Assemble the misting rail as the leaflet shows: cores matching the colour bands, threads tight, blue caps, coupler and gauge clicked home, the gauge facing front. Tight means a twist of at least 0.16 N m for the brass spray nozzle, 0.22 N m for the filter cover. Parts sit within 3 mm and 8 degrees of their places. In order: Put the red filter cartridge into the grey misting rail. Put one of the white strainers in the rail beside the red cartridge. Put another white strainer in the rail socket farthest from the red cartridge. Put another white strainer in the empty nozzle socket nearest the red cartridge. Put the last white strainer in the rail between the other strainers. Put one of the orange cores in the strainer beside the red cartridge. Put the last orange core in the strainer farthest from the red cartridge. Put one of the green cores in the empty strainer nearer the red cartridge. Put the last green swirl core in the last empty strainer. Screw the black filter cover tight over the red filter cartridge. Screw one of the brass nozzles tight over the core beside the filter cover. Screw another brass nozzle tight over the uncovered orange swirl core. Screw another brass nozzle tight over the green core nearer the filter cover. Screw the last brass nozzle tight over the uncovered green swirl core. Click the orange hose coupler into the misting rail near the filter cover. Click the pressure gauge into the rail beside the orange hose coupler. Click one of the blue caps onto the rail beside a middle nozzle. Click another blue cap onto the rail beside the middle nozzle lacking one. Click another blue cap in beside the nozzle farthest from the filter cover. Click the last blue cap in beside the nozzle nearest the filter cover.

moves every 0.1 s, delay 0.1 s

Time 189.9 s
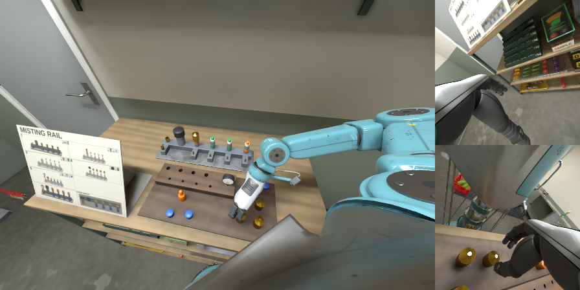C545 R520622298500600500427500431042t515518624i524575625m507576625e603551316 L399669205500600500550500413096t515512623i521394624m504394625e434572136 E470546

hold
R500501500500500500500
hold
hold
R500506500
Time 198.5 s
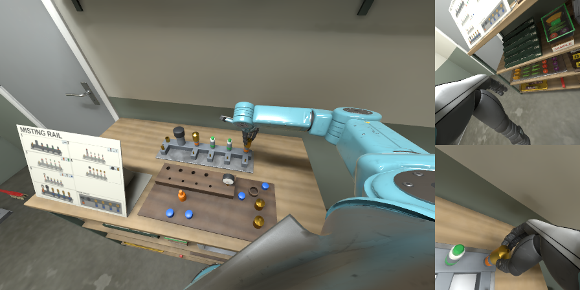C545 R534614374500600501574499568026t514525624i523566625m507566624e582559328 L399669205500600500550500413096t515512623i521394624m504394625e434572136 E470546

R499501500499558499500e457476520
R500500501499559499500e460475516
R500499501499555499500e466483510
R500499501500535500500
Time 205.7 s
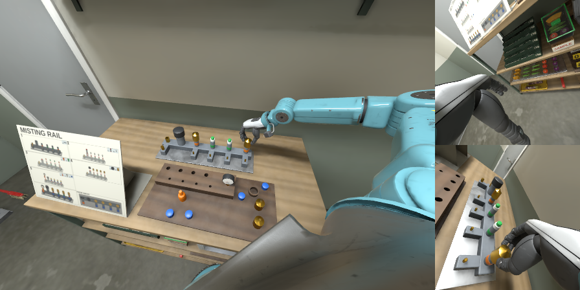C545 R534614374501600500429500570025t515527624i524568625m506567625e605541316 L399669205500600500550500413096t515512623i521394624m504394625e434572136 E470546

R499500500500540500500
R499500500500543500500e484501515
R499501500500550500500
R500500500500556499500
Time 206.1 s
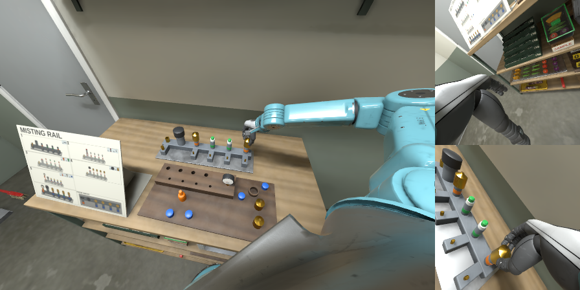C545 R534614374500600500477500597025t515527624i524568625m505567625e601542319 L399669205500600500550500413096t515512623i521394624m504394625e434572136 E470546

R500500500500559499500e456505530
R500500500500560499500
R500500500500561499500
R500500500499561499500e452508520
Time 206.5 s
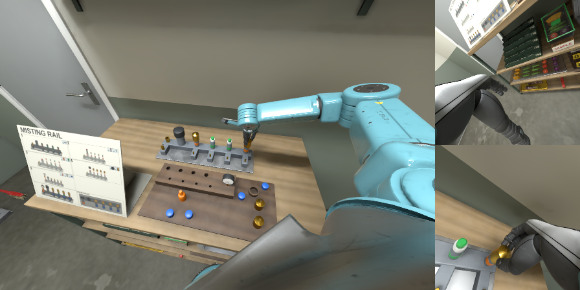C545 R534614374499600500556500583025t515526624i524567625m506566625e586544330 L399669205500600500550500413096t515512623i521394624m504394625e434572136 E470546

R500500500499560499500
R500500500499560499500
R500501500499560499500e462505508
R500501499499555500500e467493507
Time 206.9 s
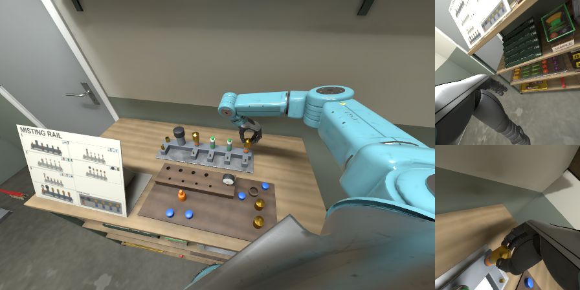C545 R534614375500600501599500511025t514526624i524567625m505566625e568548336 L399669205500600500550500413096t515512623i521394624m504394625e434572136 E470546

R500500500499534500500
hold
hold
R500500499500500500500
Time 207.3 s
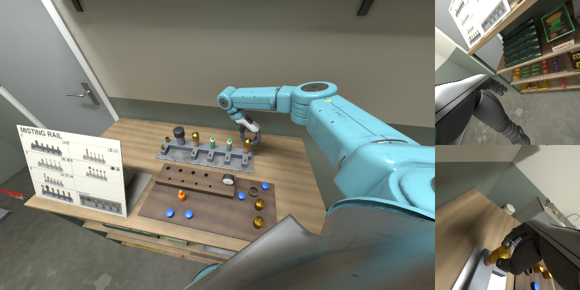C545 R534614375500600500592500460025t515526624i524567625m505566625e559547338 L399669205500600500550500413096t515512623i521394624m504394625e434572136 E470546

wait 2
Rt501517496i499492498m501493498
R500500500500499500500t500505499i500498499m500498499
R500500500500497500500t500499500i500501500m500501500
R500500500500491500500t500499500i500501500m499501500
R501500500500473500500t500498500i500502500m500502500
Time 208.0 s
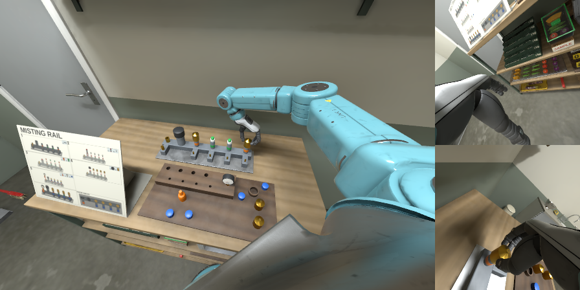C545 R534614374500600500592500462028t515525625i524568625m506567625e560547338 L399669205500600500550500413096t515512623i521394624m504394625e434572136 E470546

R501500500500455500500t500498500i500502500m500503500e523488497
R500500500500446500500t500495500i500505500m500506500
R500500499500444500500t499495499m500505500
R500500500500444500500t500497500m501503500e538490489
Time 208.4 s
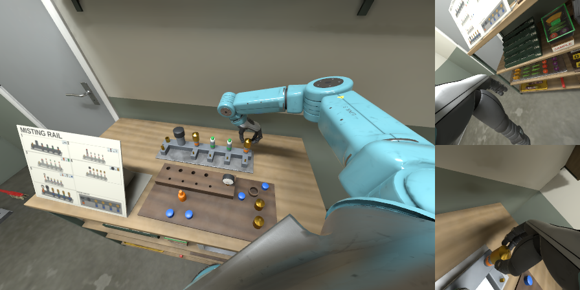C545 R534614375500600500599500517034t515522625i524571625m505571625e568543336 L399669205500600500550500413096t515512623i521394624m504394625e434572136 E470546

R500500500500444500500
R500500500499444500500t500501500
R501500499499444500500e544495477
R501500500500444501500
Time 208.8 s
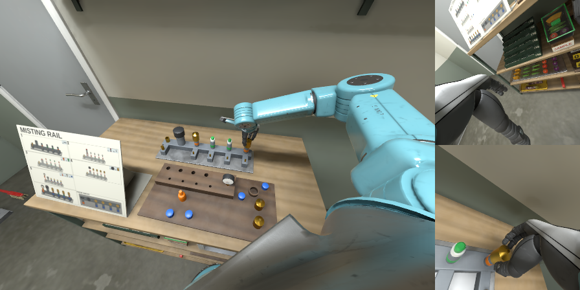C545 R534614374501600500555500584040t515519624i524574625m506574625e584540331 L399669205500600500550500413096t515512623i521394624m504394625e434572136 E470546

R501500500500444501500
R501500500500448501500
R501500501500453501500
R501500502499458501500
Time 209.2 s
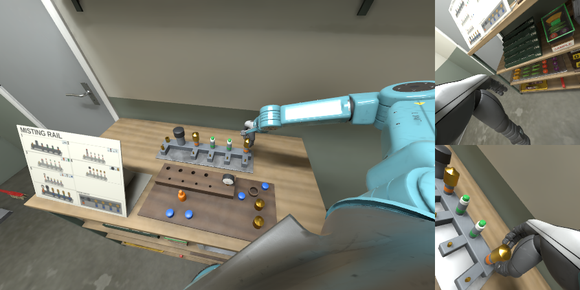C545 R534615374501600500478500598039t515520624i524574625m506574625e600539320 L399669205500600500550500413096t515512623i521394624m504394625e434572136 E470546

R501500502500464501500
R500499502500469501500
R500499501500470500500
R500499502500469500500
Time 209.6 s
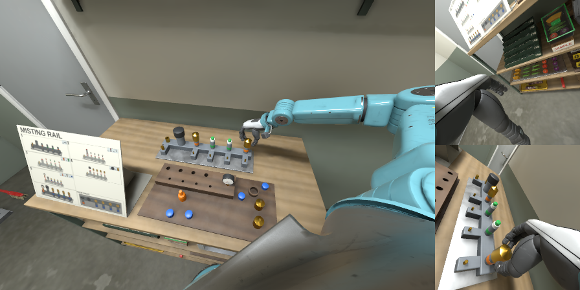C545 R534615374500600500430501572039t515520624i524574625m506574625e604539316 L399669205500600500550500413096t515512623i521394624m504394625e434572136 E470546

R501500501500469500500
R500500501500469500500
R500500500500465500500e487512511
R499500500500456500500
